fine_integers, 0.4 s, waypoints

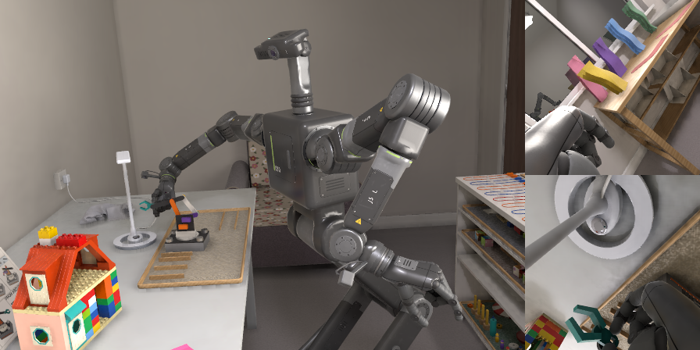R 384 -507 153, 48 87 4, 2 3 -100, 4, tips 18 32 107, 19 58 109, 6 45 63, -10 43 56, -22 42 51. L 46 622 170, -37 25 -89, 52 -74 -42, 35, tips 15 -12 124, 15 -81 125, 7 -44 74, -10 -41 66, -22 -39 60. Base. Camera 665 1323 696, -35 -90 -24, -92 38 -7
38442,-50658,15349,-14959,3865,-4022,410,1815,3244,10705,1871,5827,10885,631,4482,6294,-1012,4341,5553,-2193,4162,5080,4643,62172,17000,-26022,-8774,4000,3514,1549,-1232,12413,1497,-8133,12530,656,-4359,7410,-1009,-4061,6560,-2171,-3890,5952,0,0,0

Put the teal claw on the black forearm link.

38603,-50326,15428,-14799,3749,-3991,0,1867,4093,10241,2064,4772,10322,633,4489,6294,-1025,4371,5530,-2152,4161,5082,4623,62170,16995,-26026,-8773,4006,3538,1538,-1242,12413,1494,-8121,12530,583,-4362,7338,-1011,-4064,6515,-2148,-3883,5952,-6,10,0
